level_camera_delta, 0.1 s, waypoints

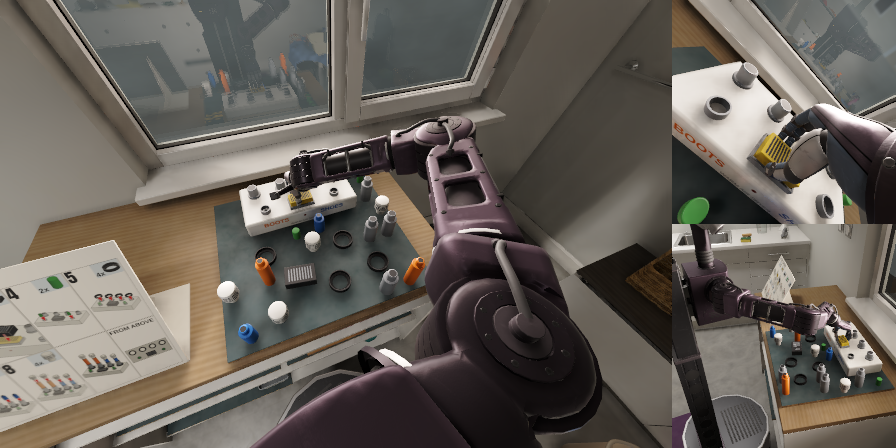R -115 498 485, -1 100 7, -43 -7 90, 31, tips 13 16 105, 18 60 105, 3 59 105, -11 58 102, -23 56 92. Base. Head -37 51. Camera 596, 0 79 61, 100 0 0

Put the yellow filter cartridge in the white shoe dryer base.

R501504500501500500486t500515497i500494499m500496499r500498500l500500500 B500500500 E501500
